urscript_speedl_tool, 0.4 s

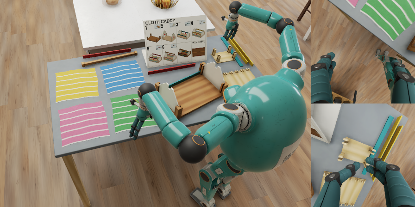R 537 1069 1468, 11 99 9, 74 -15 66, 12, tips 0 -15 146, 12 14 147, -12 14 147. L -2 1014 702, -3 100 0, 66 2 75, 126, tips 0 75 145, 12 -74 147, -12 -74 147. Base. Camera 2090, 4 77 64, 100 -5 0

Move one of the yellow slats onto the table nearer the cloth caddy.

speedl(in_tool([0.019, 0.184, 0.049, -0.01, -0.08, 0.59]), a=5) # right
rq_move(230) # right
set_thumb([0.000, 0.000, 0.000]) # right
set_index([0.000, 0.000, 0.000]) # right
set_middle([0.000, 0.000, 0.000]) # right
speedl(in_tool([0.000, 0.000, 0.000, 0.00, 0.00, 0.00]), a=5) # left
rq_move(0) # left
set_thumb([0.000, 0.000, 0.000]) # left
set_index([0.000, 0.000, 0.000]) # left
set_middle([0.000, 0.000, 0.000]) # left
set_base([0.000, 0.000, 0.000])
